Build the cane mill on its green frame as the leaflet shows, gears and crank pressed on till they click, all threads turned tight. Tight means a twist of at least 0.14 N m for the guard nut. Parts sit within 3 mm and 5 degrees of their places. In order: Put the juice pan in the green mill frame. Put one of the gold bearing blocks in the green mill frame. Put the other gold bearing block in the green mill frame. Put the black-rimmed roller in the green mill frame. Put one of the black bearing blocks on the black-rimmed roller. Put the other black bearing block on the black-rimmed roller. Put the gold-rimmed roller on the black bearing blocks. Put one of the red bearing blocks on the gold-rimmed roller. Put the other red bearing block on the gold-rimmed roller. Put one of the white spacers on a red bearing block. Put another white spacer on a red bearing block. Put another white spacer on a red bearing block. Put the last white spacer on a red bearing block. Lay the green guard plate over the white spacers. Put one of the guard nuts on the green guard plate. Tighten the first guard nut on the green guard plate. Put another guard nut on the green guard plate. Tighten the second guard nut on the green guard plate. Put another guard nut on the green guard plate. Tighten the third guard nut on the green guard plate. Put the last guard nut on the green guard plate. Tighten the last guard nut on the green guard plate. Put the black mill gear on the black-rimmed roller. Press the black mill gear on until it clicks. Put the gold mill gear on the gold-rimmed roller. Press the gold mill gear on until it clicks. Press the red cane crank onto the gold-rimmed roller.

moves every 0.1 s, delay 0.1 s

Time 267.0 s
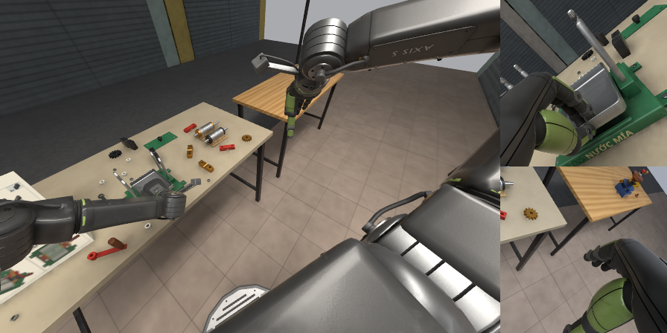C547 R527568351500600500512500599096t515488623i521606624m504606625r487607622l472604602e591502292 L407643338464590525571544444000t516459623i525447625m507448625r490457556l478458551e401565266 E472547

L496505501496500494500
L497503501495500493500
L498502501494500492500
L498501500494500492500
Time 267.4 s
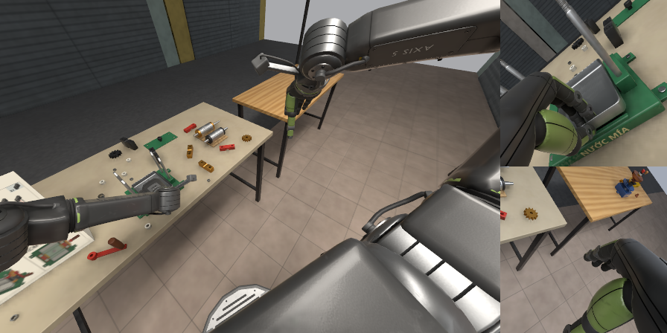C547 R527568351500600500512500599096t515488623i521606624m504606625r487607622l472604602e591503292 L406646339474595518575532442000t516459623i525448625m506448625r490457556l478458551e399565265 E472547

L498500500495500493500
L499500499496500495500t503476489i495516492m498517488
Lt501491497i498505498m499506497
L500500499500500499500t500501500i501499500m500499500
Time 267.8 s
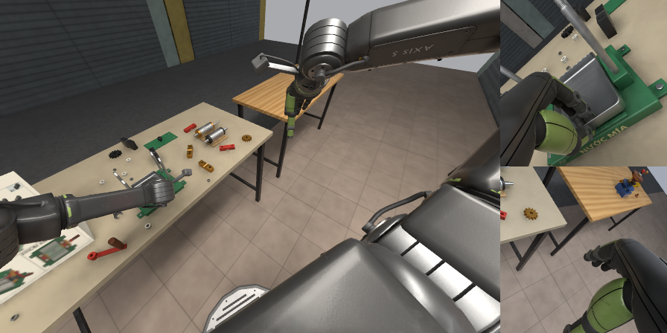C547 R527568351500600500512500599096t515488623i521606624m504606625r487607622l472604602e591503292 L406647339483598512577521440000t516460623i521448625m506448625r490457556l478458551e398564264 E472547

Lt500503500i504497500m500497500
Lt500505500i502496500m500496500
Lt500510501i501492500m500491500r500502504l501502503
Lt499511501i499492500r500501504l500501503
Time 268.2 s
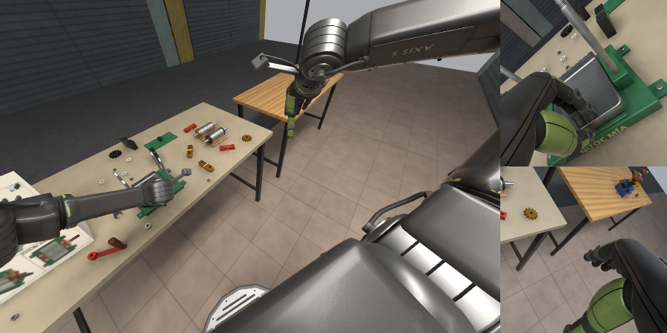C547 R527568351500600500512500599096t515488623i521606624m504606625r487607622l472604602e591503292 L406647339484598512577520440003t516462623i525443625m506444625r490457556l478458551e397564264 E472547

Lt499507501i499496500m500495500r500502507l500501504
Lt500501500m500499500l500501502
L499499498t500498500r500500503l501502504
Lr500500502
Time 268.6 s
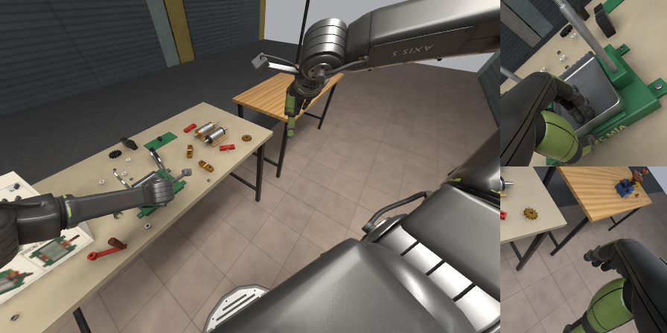C547 R527568351500600500512500599096t515488623i521606624m504606625r487607622l472604602e591503292 L406647339484598512577520440018t515470624i524438625m506437625r490460563l478460555e398564264 E472547

Lr500500502
Lr500500502l500500502
hold
Lr500500501
hold
L499498499
hold
L499499499
hold
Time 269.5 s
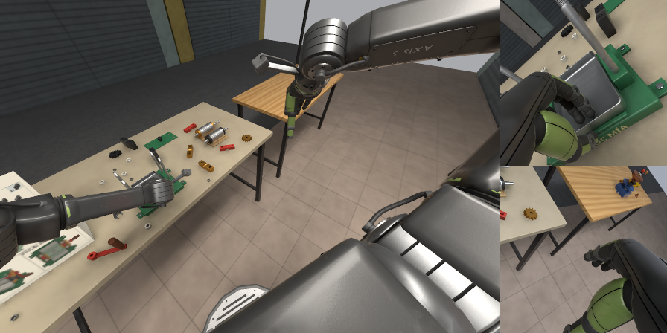C547 R527568351500600500512500599096t515488623i521606624m504606625r487607622l472604602e591503292 L406647339483598512577520440016t515469624i524438625m506437625r490460566l478461559e397564264 E472547

hold
L504490497
L509482494501500499500t500507500i500493500m500494500
L520481488502500495500t500519500i500481500m500482500
L532486483504500492500t500529500i500471500m500471500
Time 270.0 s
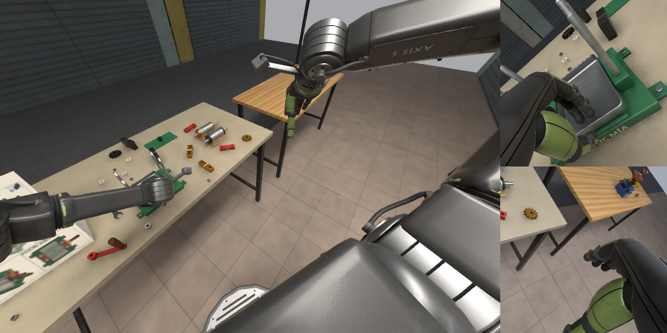C547 R527568351500600500512500599096t515488623i521606624m504606625r487607622l472604602e591503292 L408643338484598512577520440019t515470624i524436625m506436625r490460566l478461559e397561263 E472547

L541491481506500489500t500535499i500466499m500465500
L547496484507500486500i500476499
L541499500507500485500m500487499
L533500519507500485500
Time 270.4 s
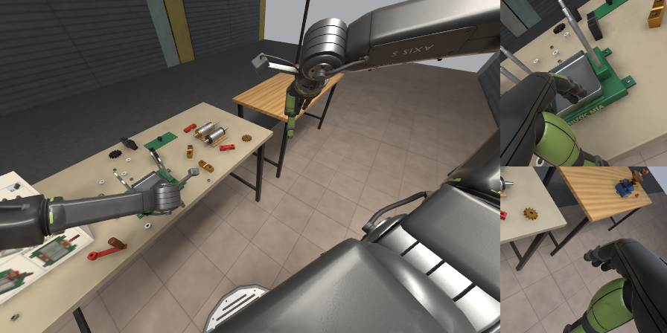C547 R527568351500600500512500599096t515488623i521606624m504606625r487607622l472604602e591503292 L425639332500598521580513441094t515507624i524398625m506398626r490459566l478461559e395561262 E472547

L523501535507500486500
L515501543507500487500
L509502534506500490500
L505501521504500494500
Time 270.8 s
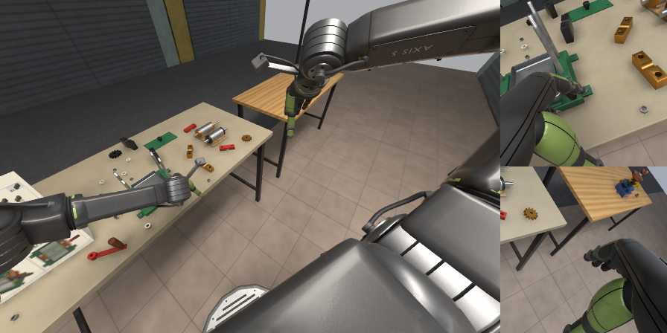C547 R527568351500600500512500599096t515488623i521606624m504606625r487607622l472604602e591502292 L437640346520593531582502442096t515511623i524395625m506395625r490459566l478461559e400567265 E472547

L501500509
hold
hold
hold
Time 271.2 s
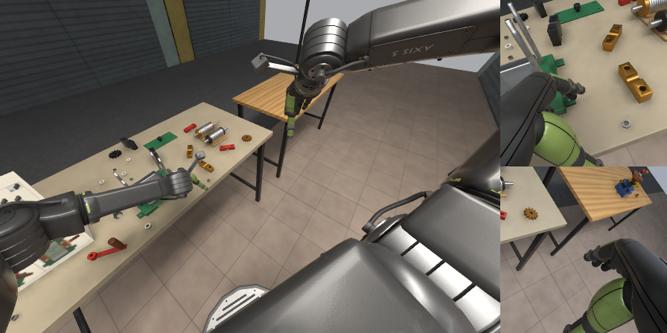C547 R527568351500600500512500599096t515488623i521606624m504606625r487607622l472604602e591502292 L439641352524591534582500442096t515511623i524395625m506395625r490459566l478461559e402569267 E472547

B501499500
B504492499
B509481499
B512473498
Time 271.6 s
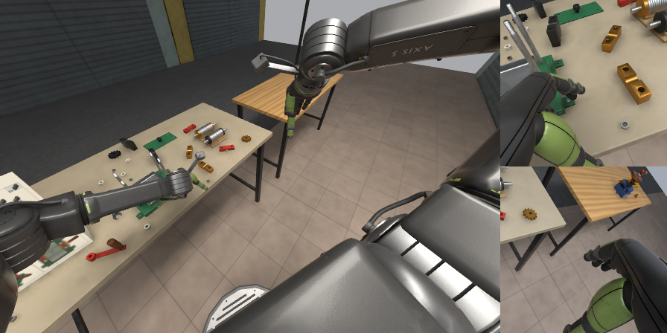C547 R527568352501600501512499599096t515488623i521606624m504606625r487607622l472604602e591503293 L439641353525591535582500442096t515511623i524395625m506395625r490459566l478461559e403569267 E472547

B511475498
B507486499
hold
hold
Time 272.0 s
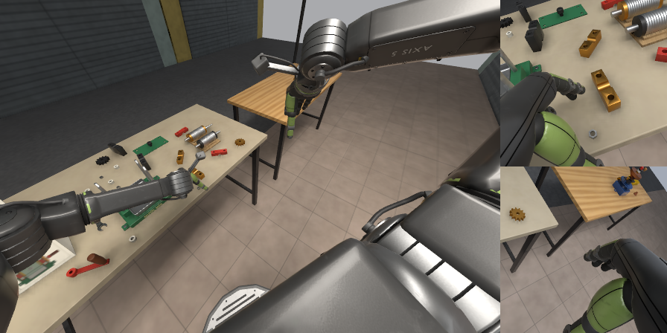C547 R526570351500600499512501599096t515488623i521606624m504606625r487607622l472604602e588502289 L438641351524591533582500442096t515511623i524395625m506395625r490459566l478461559e400568264 E472547

L494497493501500499500
hold
hold
hold
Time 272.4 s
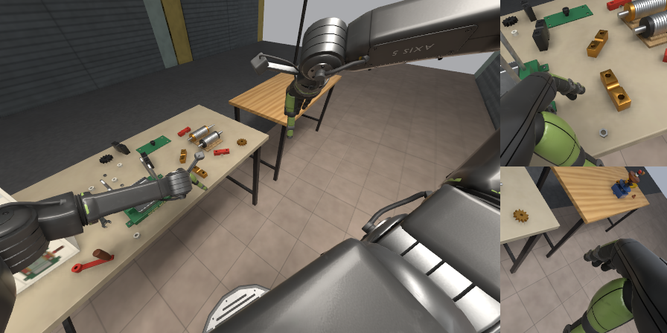C547 R527568352501600501512499599096t515488623i521606624m504606625r487607622l472604602e592502293 L439641353525591535582500442096t515511623i524395625m506395625r490459566l478461559e403569268 E472547

L501499501
hold
hold
R499498497 L490500516
